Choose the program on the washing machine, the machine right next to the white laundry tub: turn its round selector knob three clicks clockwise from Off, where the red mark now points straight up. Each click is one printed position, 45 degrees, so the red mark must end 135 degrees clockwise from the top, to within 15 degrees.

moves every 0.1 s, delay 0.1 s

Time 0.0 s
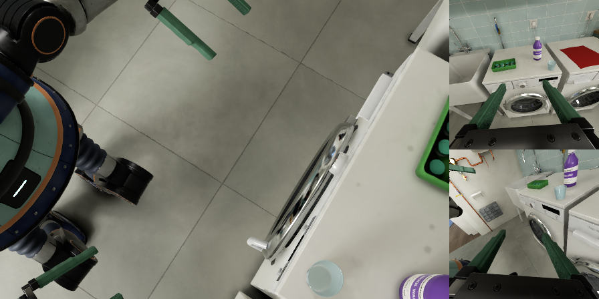C575 R451693249575535556543539418080e365730211 L499654336574545450443502418080e463688401

hold
L506506497496499501500
L515516493491498502500
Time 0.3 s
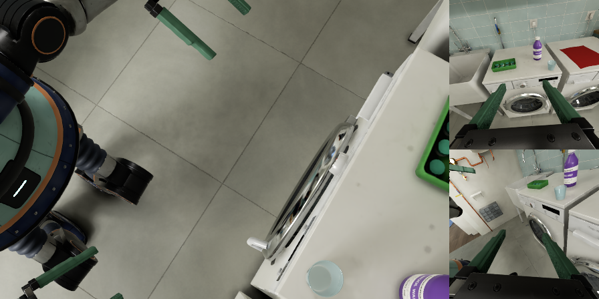C575 R451693249575535556543539418080e365730211 L500654335574544449443500418080e463690400

L522527489487497504500
L526536488484496504500
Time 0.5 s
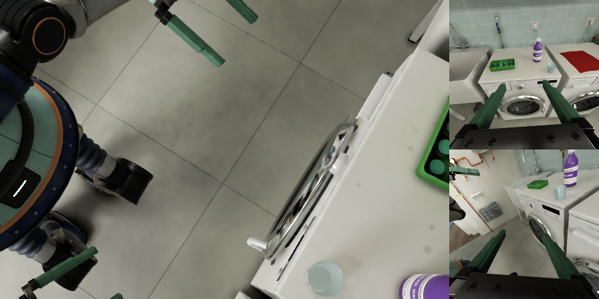C575 R451693249575535556543539418080e365730211 L504660333574541447445491417080e461699396

L526542488483495504500
L523544489484495504500
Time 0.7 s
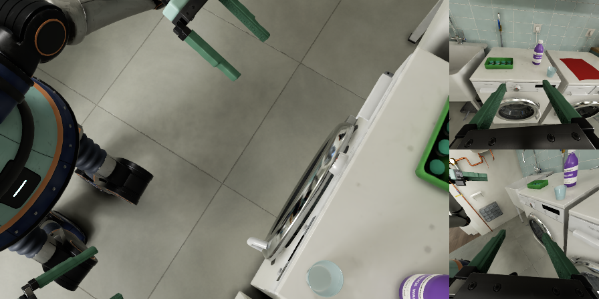C575 R451693249575535556543539418080e365730211 L510669330575536444449478417080e456713389

L521545490484495504500
L521546491483495505500
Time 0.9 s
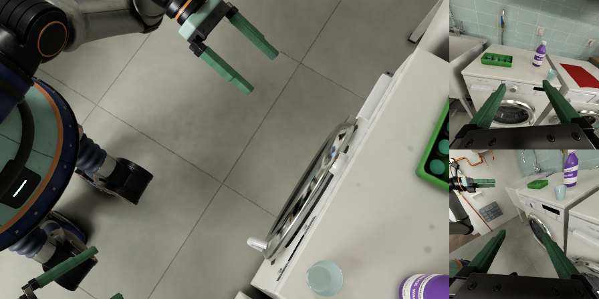C575 R451693249575535556543539418080e365730211 L515679328575532443452466419080e447724382

L520546492483495505500
L518546492484496504500
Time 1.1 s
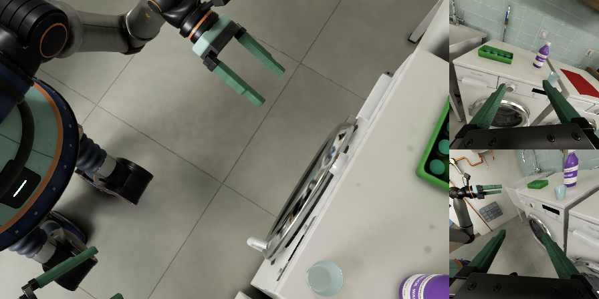C575 R451693249575535556543539418080e365730211 L519688326576527441457454423080e438732375

L518548491484496504500
L519546492484495504500
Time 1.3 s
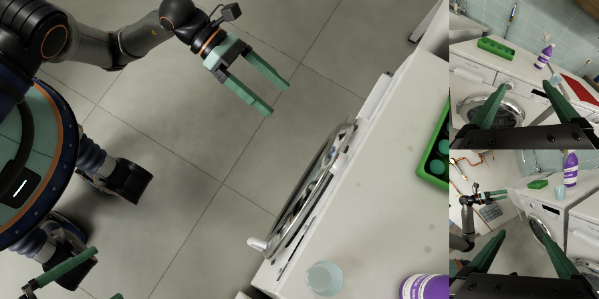C575 R451693249575535556543539418080e365730211 L524699324577522441461443428080e428737367

L519545492483495504500
L519545491483496504500
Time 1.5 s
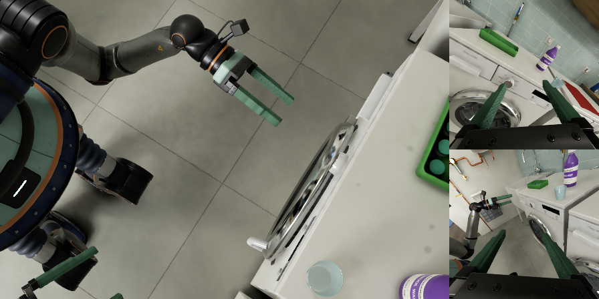C575 R451693249575535556543539418080e365730211 L528709323579516441465433435080e422740360

L520545490484496505500
L522544489484495505500
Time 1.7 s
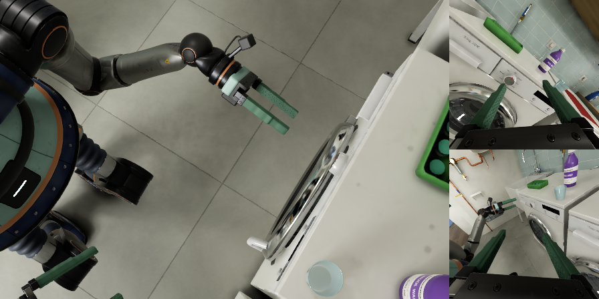C575 R451693249575535556543539418080e365730211 L533719321580512442470424443080e419741355

L525540487484495504500
L529537486483496504500
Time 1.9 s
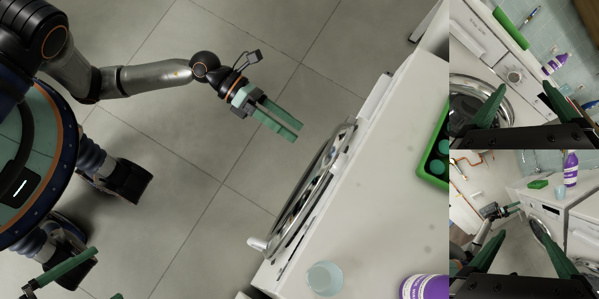C575 R451693249575535556543539418080e365730211 L538728318582507443474416452080e420741350

L529529485484496504500
L525516486487496504500
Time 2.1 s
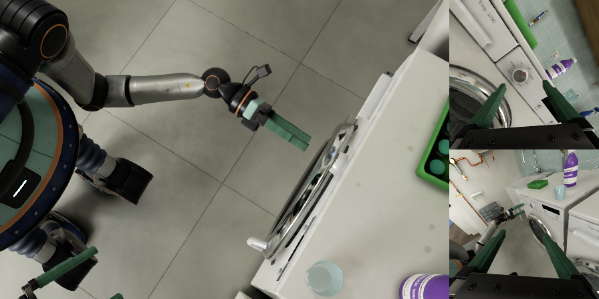C575 R451693249575535556543539418080e365730211 L545735315584502445478410462080e424741346

L517507489492497503500
L509502495497499501500
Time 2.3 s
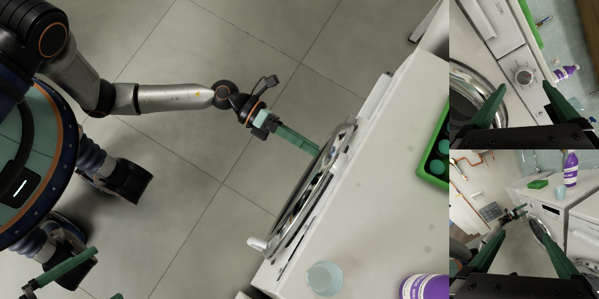C575 R451693249575535556543539418080e365730211 L548736312585500447480407468080e426741344

hold
L501499500500500500500
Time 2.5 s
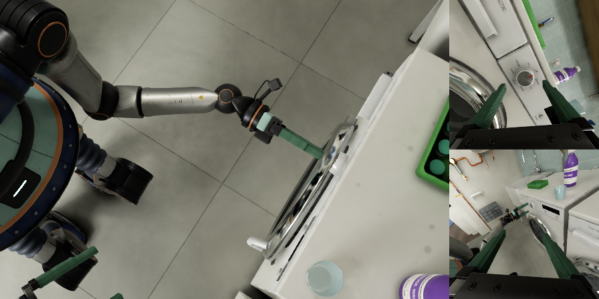C575 R451693249575535556543539418080e365730211 L550737312585500447481407469080e428740343

hold
L500500500
L500500500500500500492
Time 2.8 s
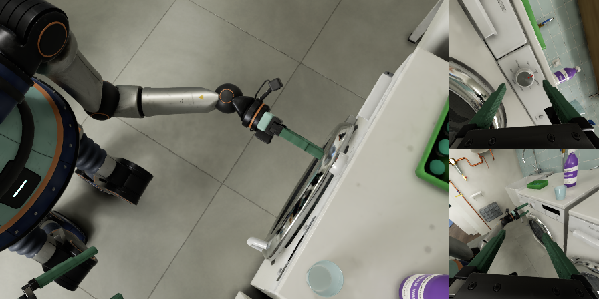C575 R451693249575535556543539418080e365730211 L550737312585500447481407469080e428740343

L505499497
L514498492500500500488
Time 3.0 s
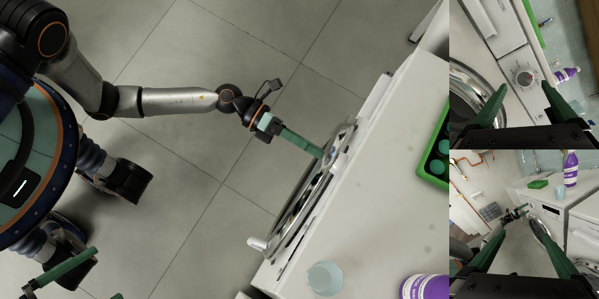C575 R451693249575535556543539418080e365730211 L551736311585500447481407469072e429740343

L519498489
L518499489e517495490
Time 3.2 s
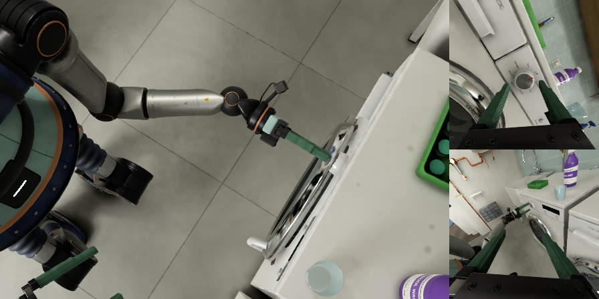C575 R451693249575535556543539418080e365730211 L555736309585500447481407469064e433739341

L514500492
L509500495
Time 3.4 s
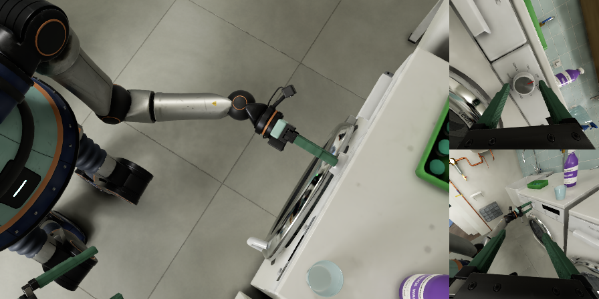C575 R451693249575535556543539418080e364730211 L558736307585500447481407469064e436738339

L505500497
L502500499
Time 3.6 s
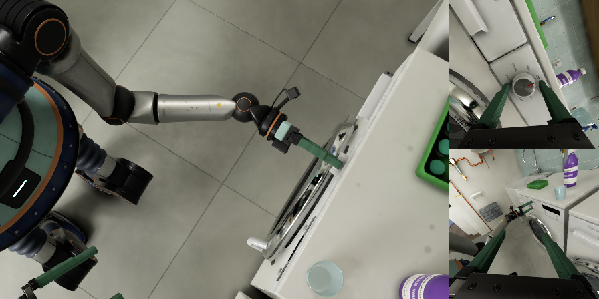C575 R451693249575535556543539418080e364730211 L559736306585500447481407469064e437738339

hold
L500500500500499500472
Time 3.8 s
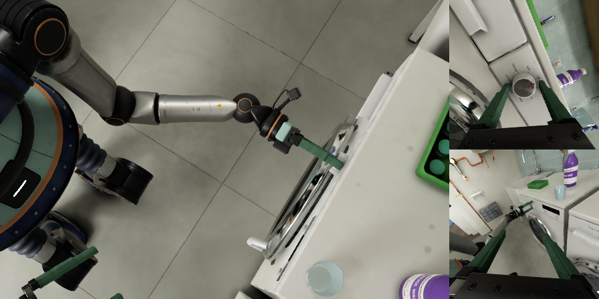C575 R451693249575535556543539418080e364730211 L560736306585500447481407469064e437738339

L500500500
hold
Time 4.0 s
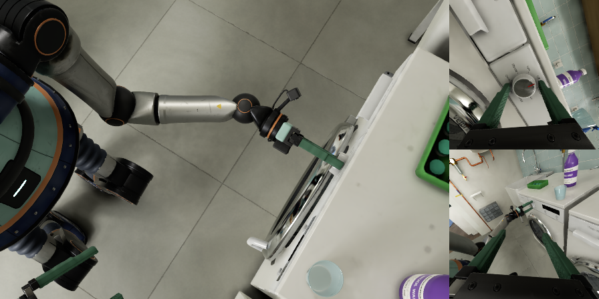C575 R451693249575535556543539418080e364730211 L560736306585500448481407469053e437738339

hold
hold
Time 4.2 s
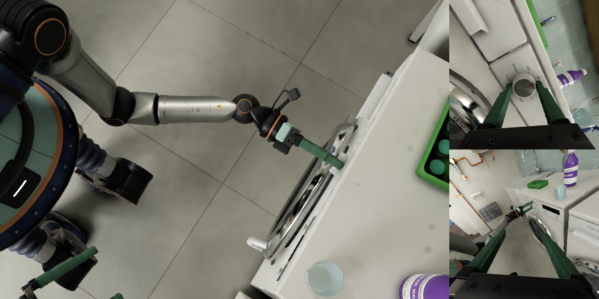C575 R451693249575535556543539418080e364730211 L560736306585500448481407469051e437738339

hold
L500500500518500489500
L500500500537501477500
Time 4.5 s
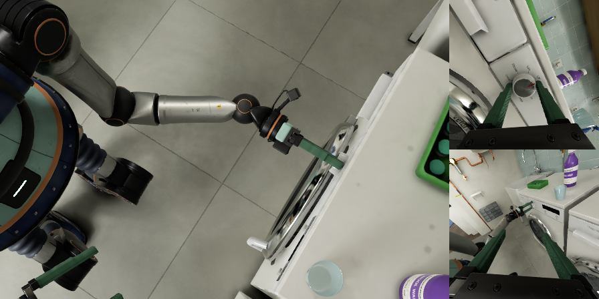C575 R451693249575535556543539418080e364730211 L560736306585500448479408466051e437738340

L500500501544501473500e502501516
L500500501544501473500
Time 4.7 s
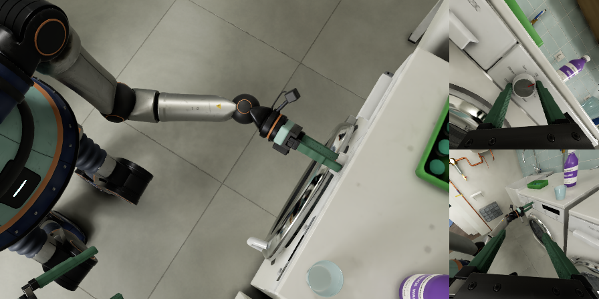C575 R451693249575535556543539418080e364730211 L560736306585500448463430439051e437738343

L500500501544501473500
L500500501544501473500e502499514
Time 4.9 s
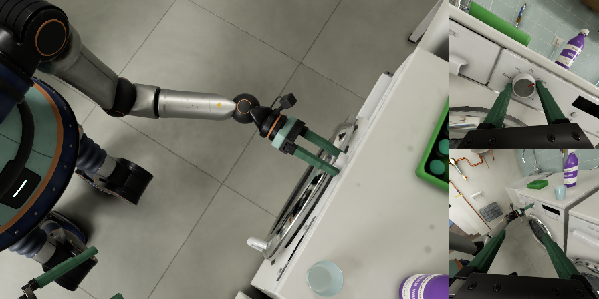C575 R451693249575535556543539418080e365730211 L559736306585500448452462421051e438738347

L500499501544501472500
L500499501543501473500
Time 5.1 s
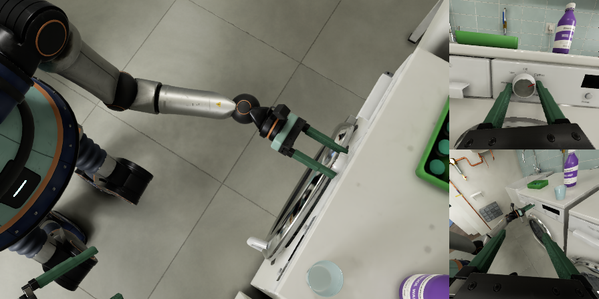C575 R451693249575535556543539418080e365730211 L559736306585500448448501415051e438738349

L500499501544501473500
L500499501545501473500e504498512
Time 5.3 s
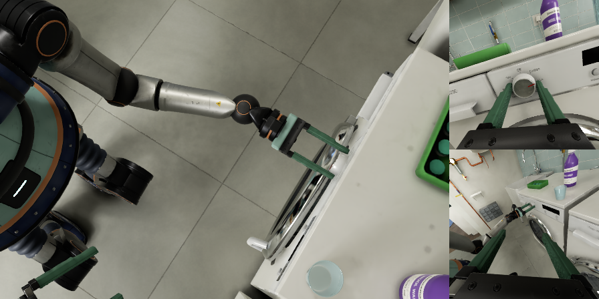C575 R451693249575535556543539418080e364730211 L559736306586500448452538421051e439738353

L500499501544501473500
L500499501541501475500
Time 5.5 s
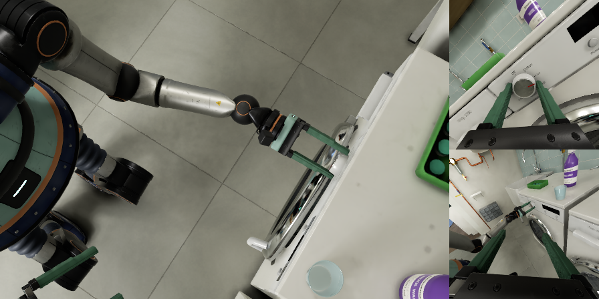C575 R451693249575535556543539418080e364730211 L559736306586499448464571440051e439737354

L500499501526501485500
hold
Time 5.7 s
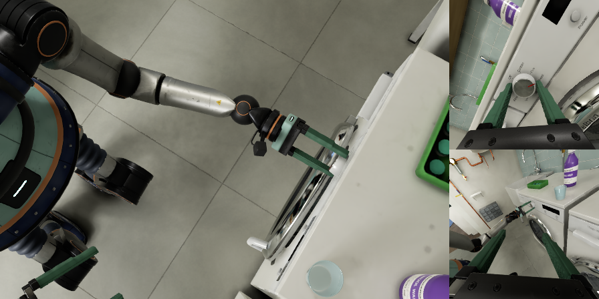C575 R451693249575535556543539418080e364730211 L559736306586499448478590462051e439737356

L500499501502501500500
hold
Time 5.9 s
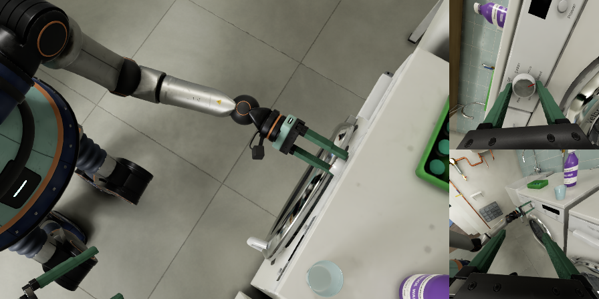C575 R451693249575535556543539418080e365730211 L559736306586499448480591465051e439737356

hold
L500499501500501501510
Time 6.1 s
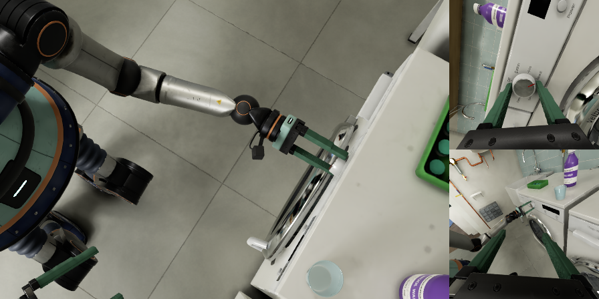C575 R451693249575535556543539418080e365730211 L559736306586499448480592465051e439737356

hold
hold
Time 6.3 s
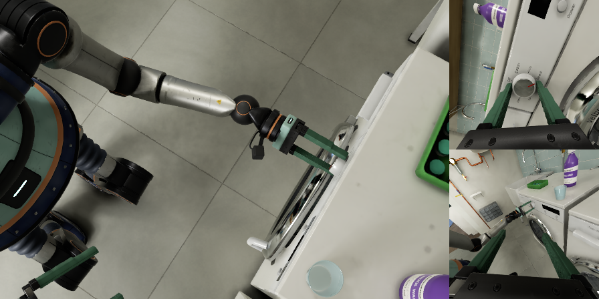C575 R451693249575535556543539418080e364730211 L560735306586499448480592465060e440737356

hold
L498502501500500501519
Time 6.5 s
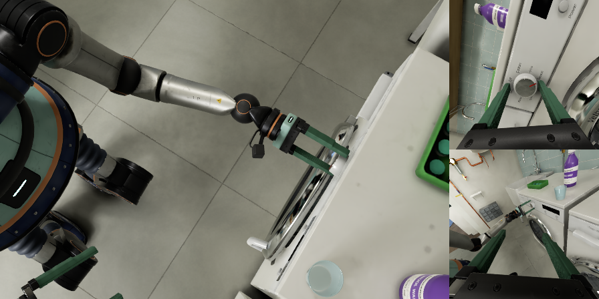C575 R451693249575535556543539418080e364730211 L560736306585499448480592465061e440737357

L489501507
L478500514e477504513
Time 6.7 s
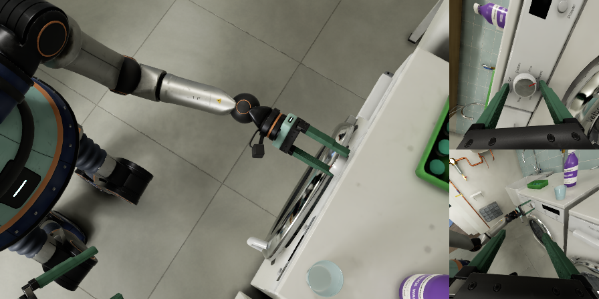C575 R451693249575535556543539418080e364730211 L558736306585500448479591465074e438737359

L467500521e467505517
L461500524e461503521
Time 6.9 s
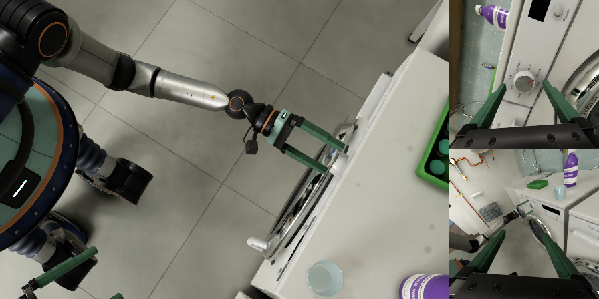C575 R451693249575535556543539418080e364730211 L554736309585500448479592466080e435738360

L465499521e465500518
L473499516e472498513
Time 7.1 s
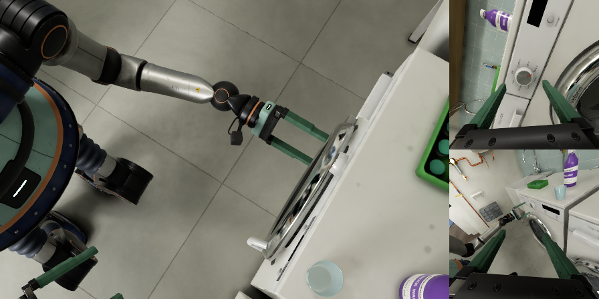C575 R451693249575535556543539418080e365730211 L544736316585500448479592466080e422738367

L485499508e485499506
Le495500501
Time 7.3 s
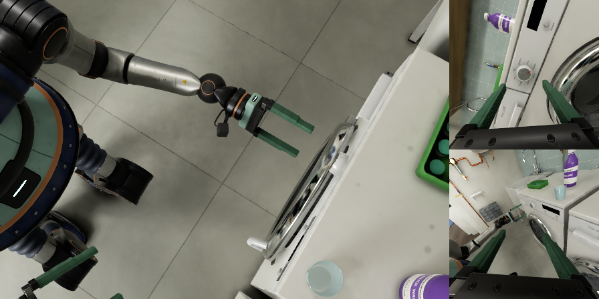C575 R451693249575535556543539418080e364730211 L539736319585500448479591466080e418738368

L500500500
hold
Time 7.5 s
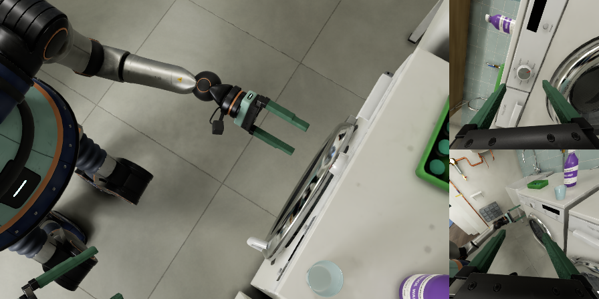C575 R451693249575535556543539418080e365730211 L538736319585500448479591466080e418738368

hold
hold
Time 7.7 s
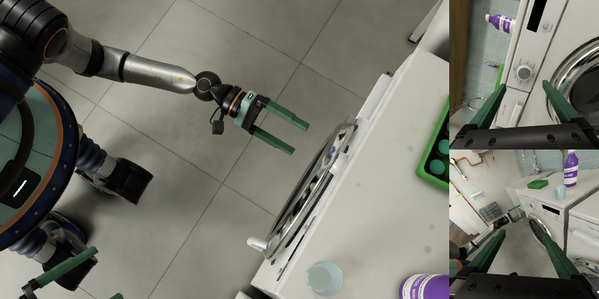C575 R451693249575535556543539418080e365730211 L538736319585500448479591465080e418738368

hold
hold
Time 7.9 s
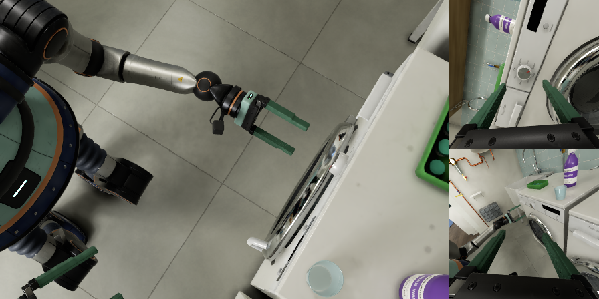C575 R451693249575535556543539418080e365730211 L538736319585500448479591465080e418738368

hold
hold
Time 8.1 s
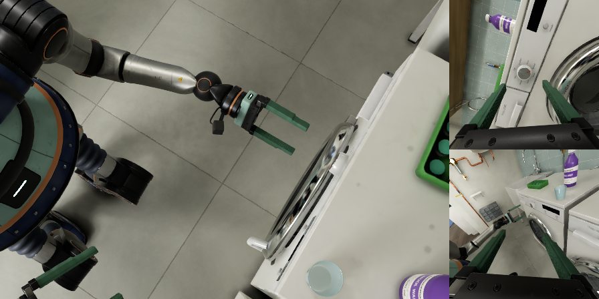C575 R451693249575535556543539418080e365730211 L538736319585500448479591465080e418738368

hold
hold
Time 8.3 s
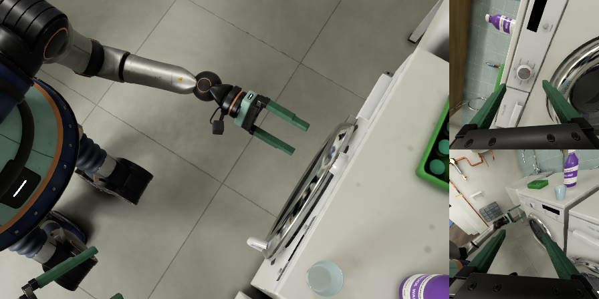C575 R451693249575535556543539418080e365730211 L538736319585500448479591465080e418738368

done
